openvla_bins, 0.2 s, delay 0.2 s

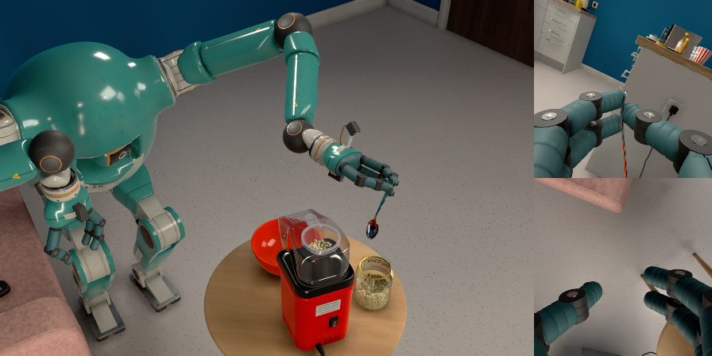R -357 135 1131, -2 76 65, 58 -52 63, 34, tips 0 -26 145, 12 25 147, -12 25 147. L 233 16 1147, 70 45 -56, -67 14 -73, 0, tips 0 6 144, 12 -6 146, -12 -6 145. Camera 1024, -2 -78 -62

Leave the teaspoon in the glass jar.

128 128 128 128 128 128 70 128 128 128 128 128 128 128 128 128 129 130 132 128 127 127 0 128 128 128 128 128 128 128 128 128
